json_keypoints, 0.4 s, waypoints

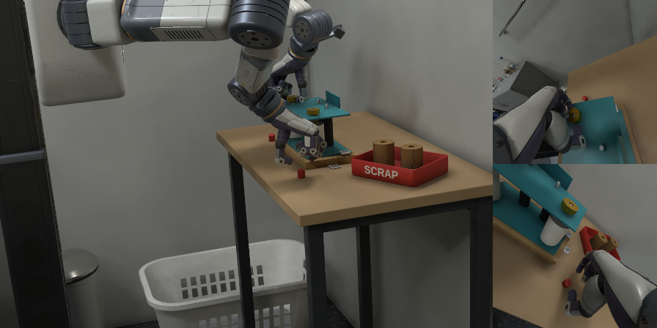R 482 -150 31, 0 0 -100, 100 -2 0, 22, tips 16 21 106, 17 73 108, 7 43 74, -10 40 66, -22 39 59. L 542 101 115, 0 0 -100, 42 -91 0, 19, tips 17 -23 107, 17 -70 107, 6 -44 74, -10 -40 66, -22 -39 59. Base. Camera -4 -1795 540, 21 94 -28, 97 -24 -8
{"right": {"points": [481.4, -149.9, 150.9, 460.5, -149.6, 30.8, 502.8, -150.4, 30.9], "thumb": [16.1, 20.9, 106.0], "index": [17.0, 72.9, 107.5], "middle": [6.6, 43.5, 73.7], "ring": [-10.1, 40.2, 66.2], "little": [-21.7, 39.3, 59.4]}, "left": {"points": [542.5, 101.0, 234.5, 550.6, 83.4, 114.5, 534.1, 118.7, 114.6], "thumb": [16.9, -23.0, 106.7], "index": [17.0, -70.0, 107.2], "middle": [6.3, -43.9, 74.0], "ring": [-9.6, -40.2, 66.4], "little": [-21.7, -39.5, 59.3]}, "base": [0.0, 0.0, 0.000]}

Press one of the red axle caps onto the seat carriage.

{"right": {"points": [482.1, -148.6, 150.8, 461.1, -148.5, 30.8, 503.4, -149.3, 30.8], "thumb": [16.1, 21.0, 106.0], "middle": [6.6, 43.6, 73.5], "ring": [-10.4, 40.2, 65.5], "little": [-21.3, 39.3, 58.8]}, "left": {"points": [543.2, 103.3, 233.5, 549.5, 87.2, 113.5, 535.4, 118.7, 113.5], "thumb": [16.9, -27.0, 106.7], "index": [17.0, -67.0, 108.2], "middle": [6.3, -43.6, 73.5], "ring": [-9.5, -40.2, 66.4], "little": [-21.6, -39.5, 59.4]}, "base": [-0.1, 0.0, 0.000]}
